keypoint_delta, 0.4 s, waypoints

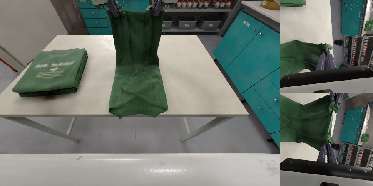R 73 158 559, -13 74 66, -3 -67 74, 8. L -105 159 556, 14 73 66, -3 -67 74, 7. Base. Head 0 55. Camera 1224, 0 82 57, 100 0 0

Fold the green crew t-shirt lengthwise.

R501494484500512481501522478 L501493484499522478499511482 B500500500
